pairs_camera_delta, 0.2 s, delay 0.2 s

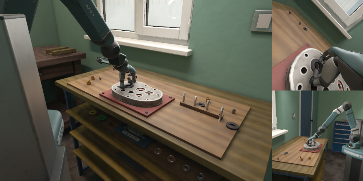R -38 -15 856, 0 91 42, 65 -32 69, 17, tips 17 24 103, 17 69 105, 6 44 70. Base. Camera 385, 1 -91 -41

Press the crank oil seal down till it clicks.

position x=+2 y=-6 z=+1 rotation rx=-0.6 ry=-0.3 rz=+0.3 grip=+15 thumb thumb_x=-1 thumb_y=-10 thumb_z=+5 index index_x=-2 index_y=+12 index_z=+5 middle middle_x=+0 middle_y=+0 middle_z=+4 | base forward=+0 left=+0 turn_left=+0.0
